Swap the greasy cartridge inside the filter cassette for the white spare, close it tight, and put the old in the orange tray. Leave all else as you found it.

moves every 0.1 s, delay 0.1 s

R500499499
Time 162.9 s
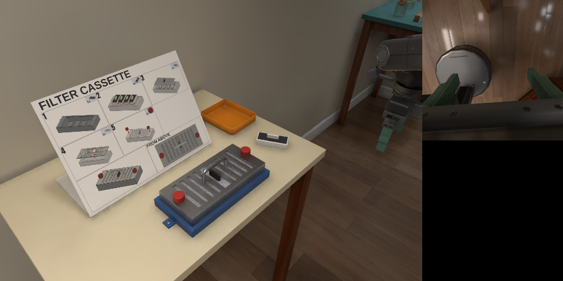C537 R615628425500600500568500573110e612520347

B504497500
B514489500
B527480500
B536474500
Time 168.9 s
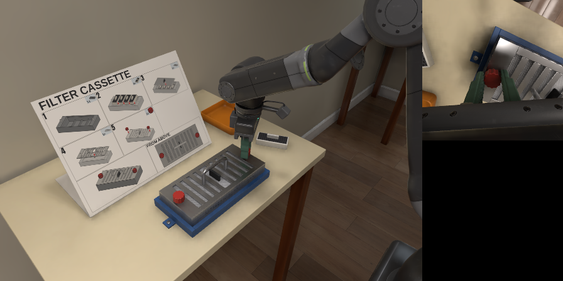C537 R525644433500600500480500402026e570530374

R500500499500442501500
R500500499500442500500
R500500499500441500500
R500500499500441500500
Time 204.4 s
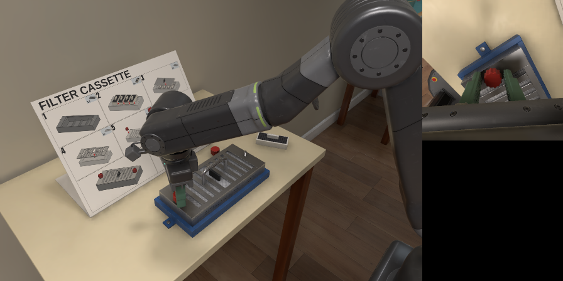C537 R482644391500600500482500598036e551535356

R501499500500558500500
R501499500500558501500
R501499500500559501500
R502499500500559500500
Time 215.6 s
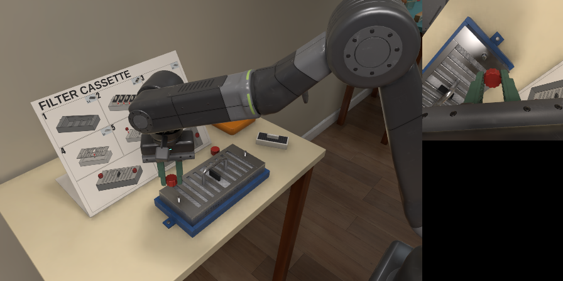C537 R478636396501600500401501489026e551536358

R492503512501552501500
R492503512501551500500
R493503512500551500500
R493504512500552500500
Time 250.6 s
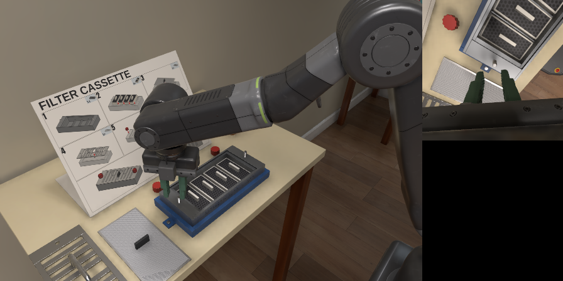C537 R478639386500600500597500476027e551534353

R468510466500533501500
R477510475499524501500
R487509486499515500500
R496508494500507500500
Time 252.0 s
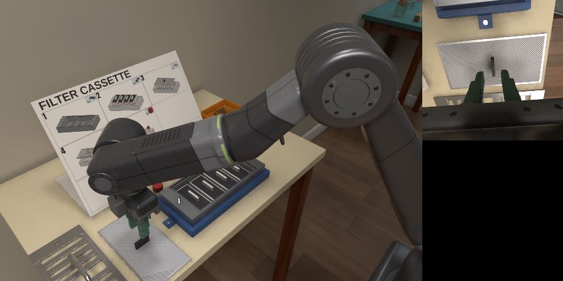C537 R462646369500600500570500428027e540543346

R503517500
R503520500
R502519500
R501513500
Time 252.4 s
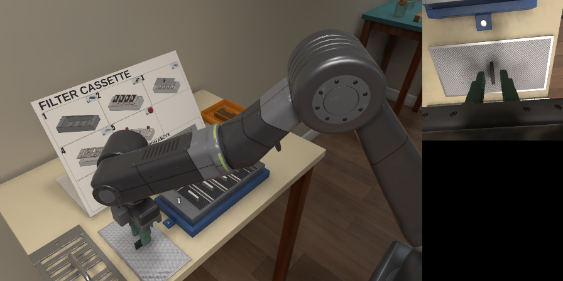C537 R462653369501600500570500428024e538545346

R501508500
R502504500
R501502500500500501476
R501500500
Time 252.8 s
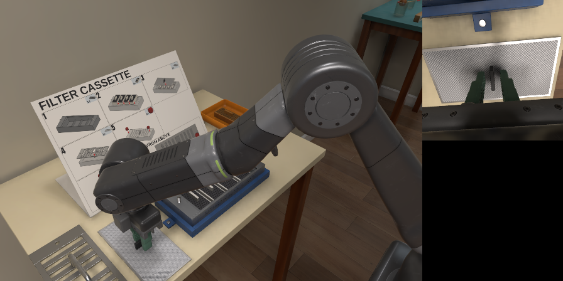C537 R462657369500600500570500428024e536546346

hold
hold
hold
hold
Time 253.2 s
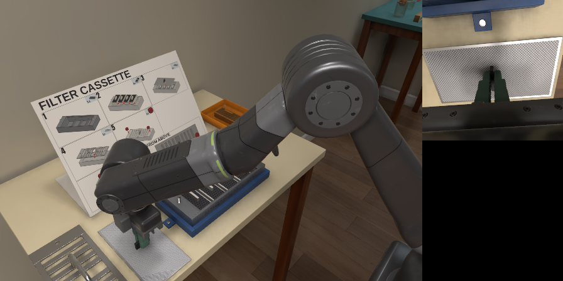C537 R462657369500600500570500428005e536546346

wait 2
R502487500500499500500
R504475503500497500500
R511463511500489500500
R520458520500479500500
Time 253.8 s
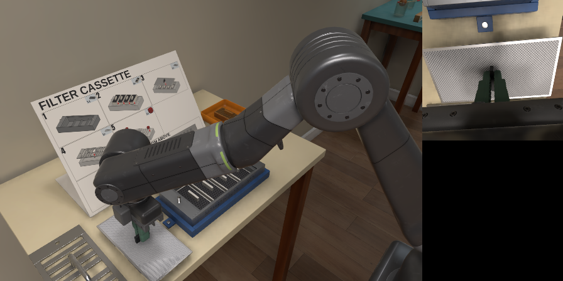C537 R463650370500600500573500432005e538544346

R529464529500470500500
R536475536500463500500
R539487540500458499500
R541495542500455499500
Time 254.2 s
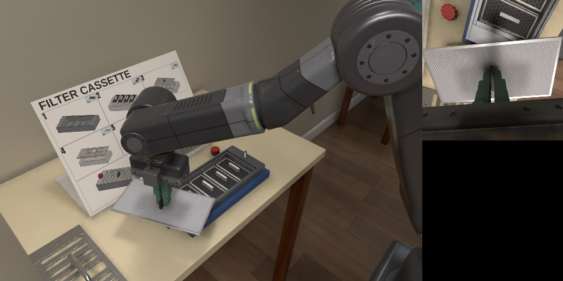C537 R477636384499600500597501475005e551535351

R542498543500454500500
R543498543500455500500
R541499541501456500500
R536501537501460500500
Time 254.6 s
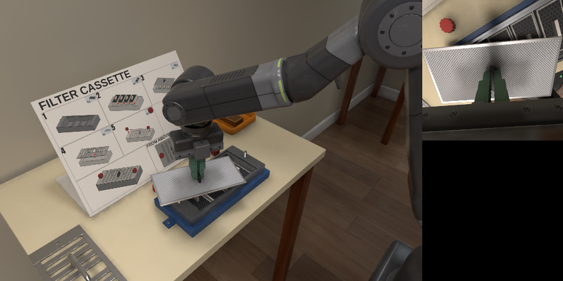C537 R493636401500600499594501535005e560530359

R524509524501474499500
R511517510501489499500
R503516502500496500500
R501510500
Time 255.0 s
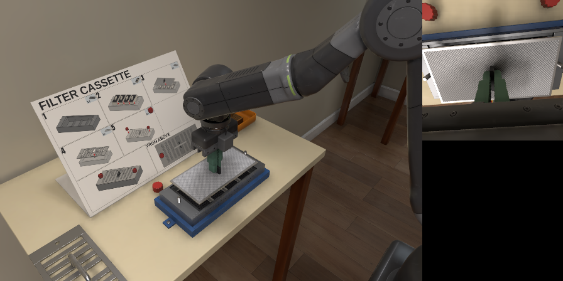C537 R503641412500600500572500570005e563530364

R501504500
hold
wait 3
R500500499
hold
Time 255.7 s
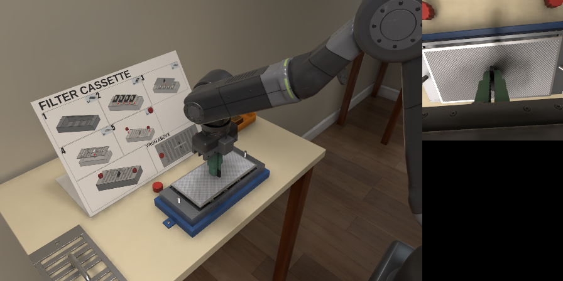C537 R503643412500600499571500570005e562530365

R500499499
hold
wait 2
R501500500
R501502500
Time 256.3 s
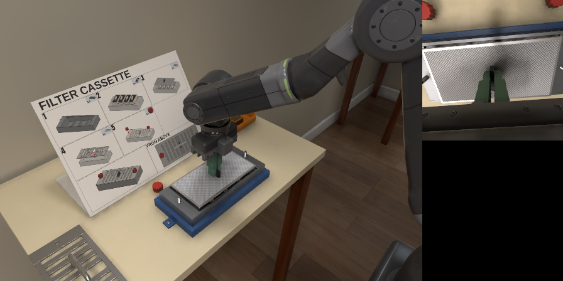C537 R503643412500600499571500570005e562530365

R501506500
R501508500
R502506499
hold
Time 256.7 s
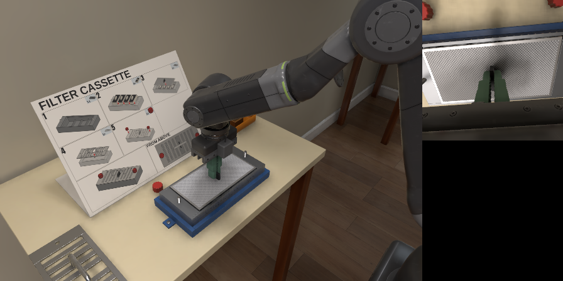C537 R503646412500600499571500570005e561531365

R501500499500500500500
hold
hold
R501499500
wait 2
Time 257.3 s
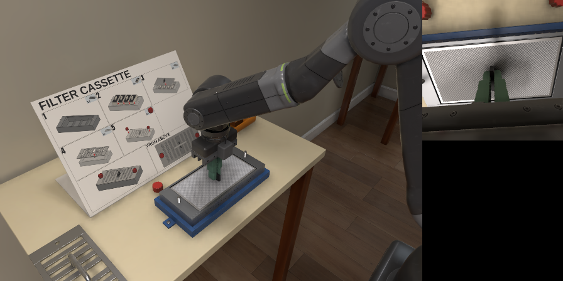C537 R503646412500600500571500570005e560531365

hold
R501499499500500500521
hold
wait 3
R501500500
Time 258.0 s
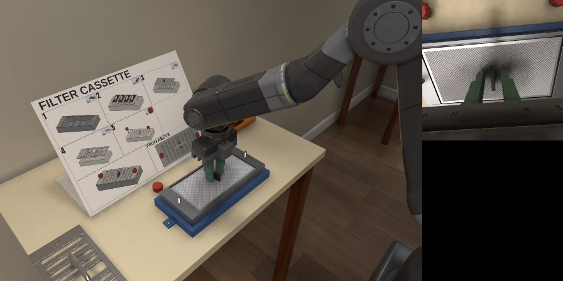C537 R503646412500600500571500570026e560531365

R501496500
R501486500
R497477496
R486476486
R474481475
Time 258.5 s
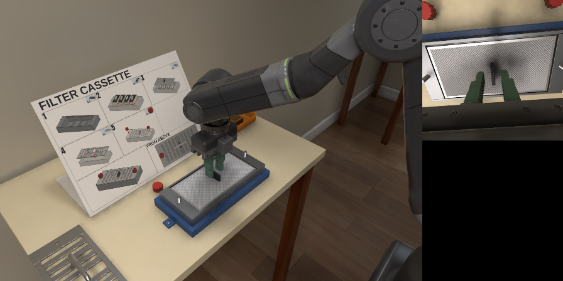C537 R502641411500600500571500570026e563530364

R464491466
R459498461500500500503
R458500459
R458501460
